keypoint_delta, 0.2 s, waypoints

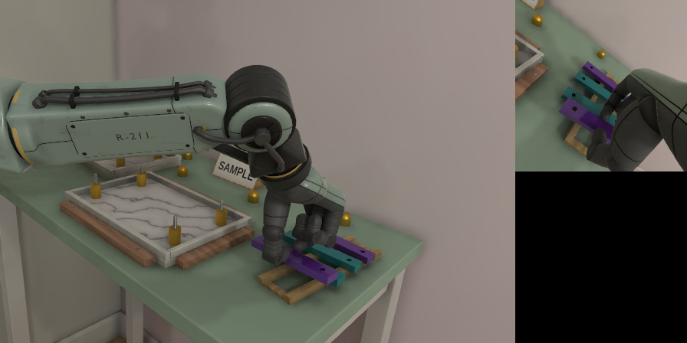R 78 318 542, 0 100 0, 68 0 73, 8, tips 23 36 128, 24 74 130, 8 54 76, -14 51 68. Camera 1228, 3 33 94, 100 -9 0

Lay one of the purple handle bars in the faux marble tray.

R500500500506501506495501494t500505498i501495498m500500500r500501499
